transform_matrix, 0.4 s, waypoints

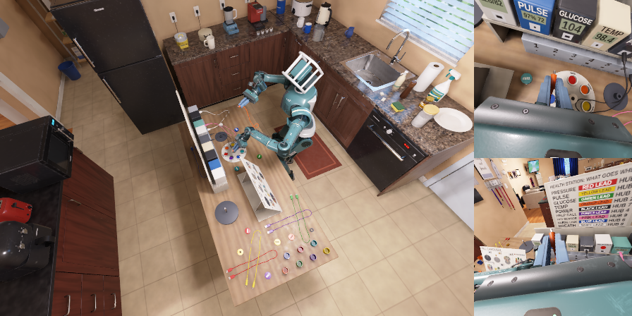R 475 214 480, 70 68 -22, 70 -72 0, 11. L 535 382 171, 58 28 -77, 44 -90 1, 11. Base. Camera 351 1300 1508, 10 -53 -84, -99 -7 -8
right matrix: 0.160 0.697 0.699 0.475 0.155 -0.717 0.680 0.214 0.975 0.000 -0.223 0.480; gripper: 0.011
left matrix: 0.687 0.441 0.578 0.535 0.343 -0.897 0.278 0.382 0.641 0.007 -0.767 0.171; gripper: 0.011
base: 0.000 0.000 0.000

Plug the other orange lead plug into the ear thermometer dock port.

right matrix: 0.143 0.715 0.684 0.474 0.155 -0.699 0.698 0.228 0.978 0.006 -0.211 0.485; gripper: 0.000
left matrix: 0.672 0.438 0.598 0.596 0.332 -0.899 0.285 0.414 0.662 0.008 -0.749 0.085; gripper: 0.000
